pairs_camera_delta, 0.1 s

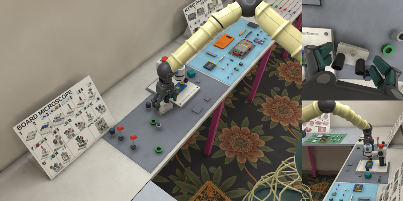R 72 15 1567, 0 69 73, -80 44 -41, 106. Camera 1204, 0 -68 -73

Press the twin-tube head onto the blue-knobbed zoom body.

position x=+1 y=+11 z=+12 rotation rx=+0.0 ry=-0.1 rz=+0.1 grip=+1
